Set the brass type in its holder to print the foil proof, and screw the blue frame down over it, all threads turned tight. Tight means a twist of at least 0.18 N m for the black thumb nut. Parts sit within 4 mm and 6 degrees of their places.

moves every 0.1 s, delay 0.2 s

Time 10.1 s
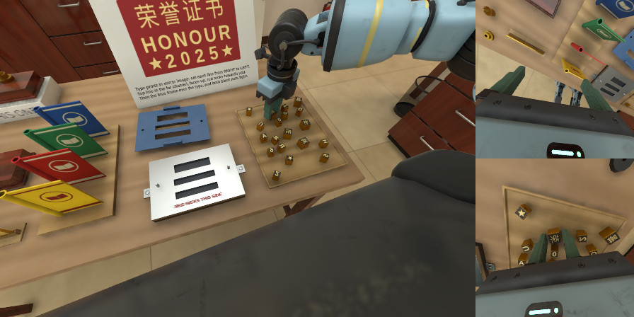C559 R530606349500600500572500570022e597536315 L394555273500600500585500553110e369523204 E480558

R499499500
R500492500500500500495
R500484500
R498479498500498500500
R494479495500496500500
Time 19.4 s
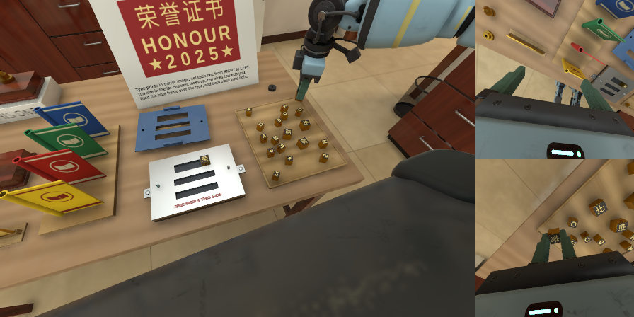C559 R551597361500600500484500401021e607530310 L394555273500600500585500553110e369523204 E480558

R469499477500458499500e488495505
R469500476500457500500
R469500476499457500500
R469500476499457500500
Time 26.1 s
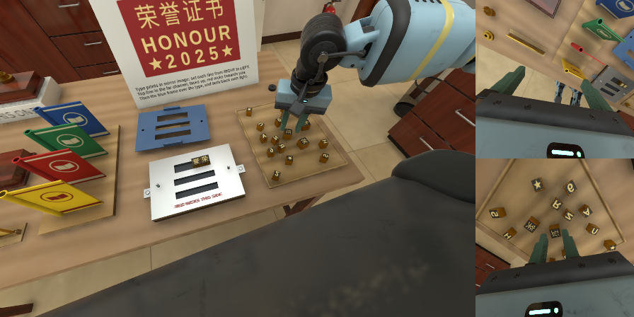C559 R539601330500600500402500519028e612537308 L394555273500600500585500553110e369523204 E480558

R500501500
hold
hold
hold
R500505500
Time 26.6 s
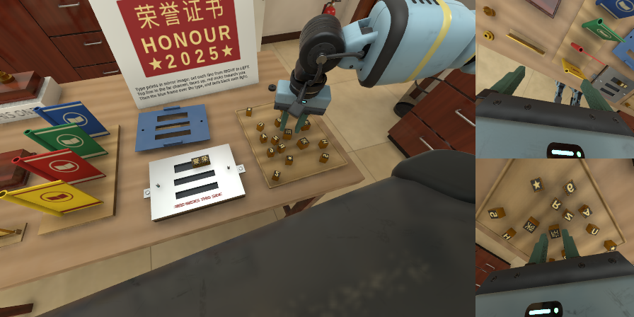C559 R539601330500600500402500519028e612537308 L394555273500600500585500553110e369523204 E480558

R500510500
R500511500
R500509500
R500506500
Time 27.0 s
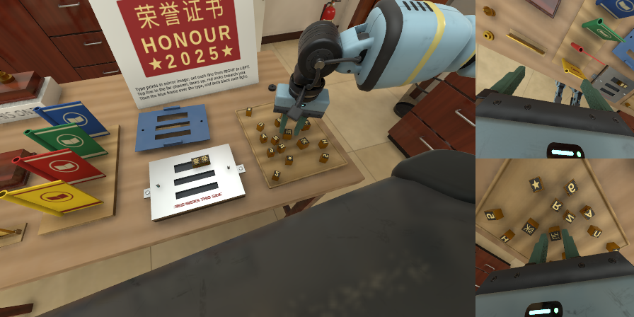C559 R539604330500600500402500519028e612538308 L394555273500600500585500553110e369523204 E480558

R500503500500500500490
hold
hold
R500500500500500500495
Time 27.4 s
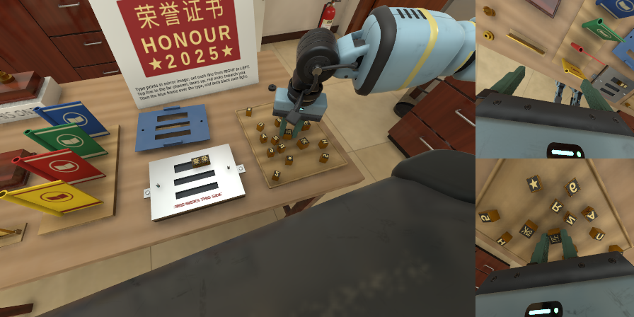C559 R539606330500600500402500519022e612539308 L394555273500600500585500553110e369523204 E480558

R500499500
R500492500
R500484500
R498479499
R494478497500503500500
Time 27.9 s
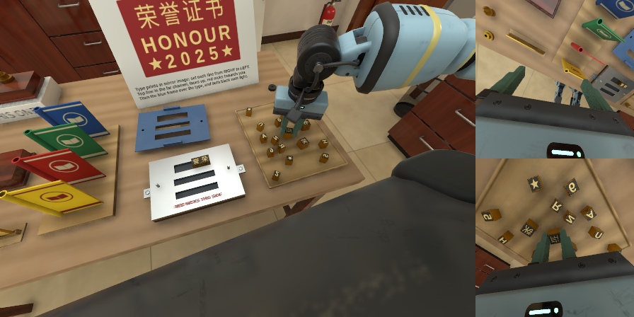C559 R539603330500600500402500519021e612538308 L394555273500600500585500553110e369523204 E480558

R481483493500509500500
R468490488500515500500e474490513
R455496482500520500500e461490518
R447499479500524500500e454492519
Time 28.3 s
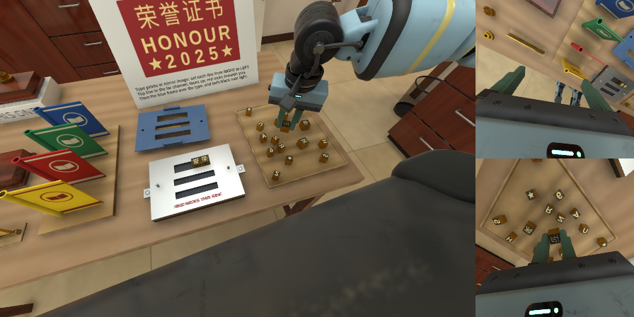C559 R531596327500600500405500532021e606534311 L394555273500600500585500553110e369523204 E480558

R444500478500526501500e449494517
R444500478500527501500
R444500478500527501500
R444500478500526501500
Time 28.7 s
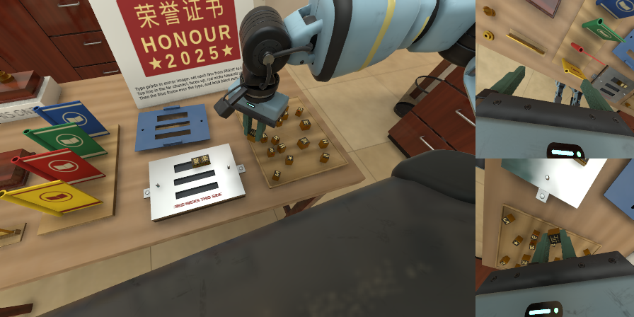C559 R507595317500600500424500565021e583531319 L394555273500600500585500553110e369523204 E480558

R444500477500526501500e442497501
R447499478500525501500e444494496
R456500482500521501500
R466501487500517501500
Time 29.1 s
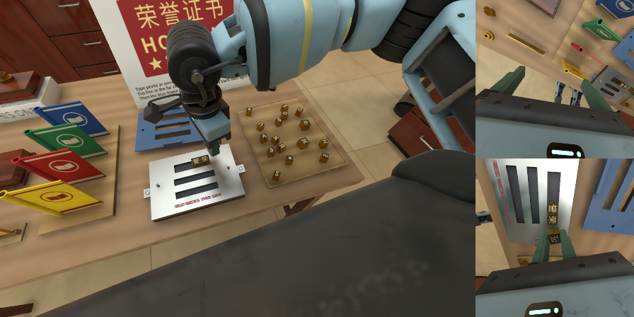C559 R483596308500600500455500589021e558530319 L394555273500600500585500553110e369523204 E480558

R478505492500511501500
R489510496500506500500
R496511499
R498508499
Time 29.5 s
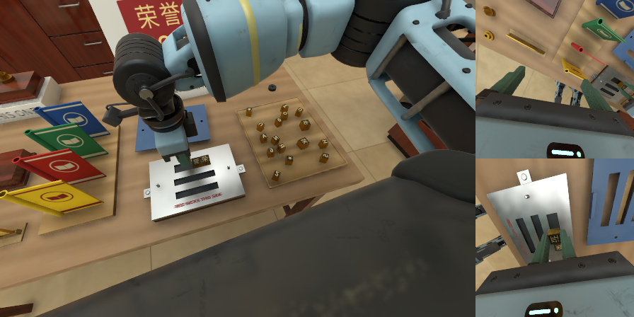C559 R472598304500600500472500596021e547531317 L394555273500600500585500553110e369523204 E480558

R500505500
hold
R500501500
hold
